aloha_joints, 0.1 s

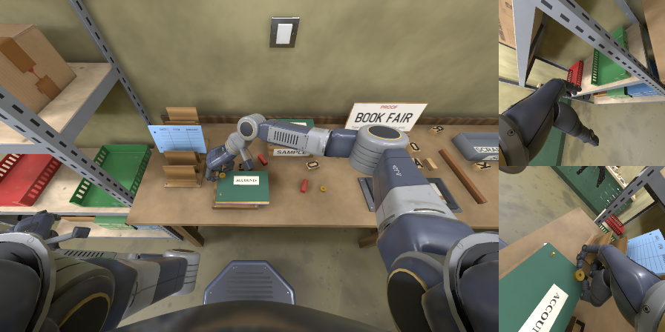R joints 10 73 -95 70 103 -52 -49, 448 102 55, -1 0 -100, -16 99 0, 6, tips 5 32 106, 30 61 108, 6 44 70, -9 40 63, -21 39 57. L joints -14 13 98 122 14 -80 -60, 226 543 85, -6 34 -94, -85 -51 -13, 96, tips 15 12 123, 21 -106 124, 4 -106 125, -13 -107 122, -28 -104 102. Torso joints 599. Base. Head 0 56. Camera 103 1 628, 56 0 -83, 0 -100 0
[-0.248, 0.223, 1.703, 2.124, 0.241, -1.396, -1.043, 1.00, 0.015, 0.012, 0.123, 0.021, -0.106, 0.124, 0.004, -0.106, 0.125, -0.013, -0.107, 0.122, -0.028, -0.104, 0.102, 0.173, 1.266, -1.654, 1.221, 1.791, -0.910, -0.852, 0.06, 0.005, 0.032, 0.106, 0.030, 0.061, 0.108, 0.006, 0.044, 0.070, -0.009, 0.040, 0.063, -0.021, 0.039, 0.057, 0.599, 0.000, 0.000, 0.000, 0.001, 0.977]

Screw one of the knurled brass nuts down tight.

[-0.249, 0.223, 1.703, 2.124, 0.241, -1.396, -1.043, 1.00, 0.015, 0.012, 0.123, 0.021, -0.106, 0.124, 0.004, -0.106, 0.125, -0.013, -0.107, 0.122, -0.028, -0.104, 0.102, 0.173, 1.265, -1.653, 1.221, 1.791, -0.909, -0.852, 0.00, 0.011, 0.041, 0.104, 0.024, 0.053, 0.105, 0.006, 0.044, 0.069, -0.009, 0.040, 0.063, -0.021, 0.039, 0.057, 0.599, 0.000, 0.000, 0.000, 0.001, 0.977]
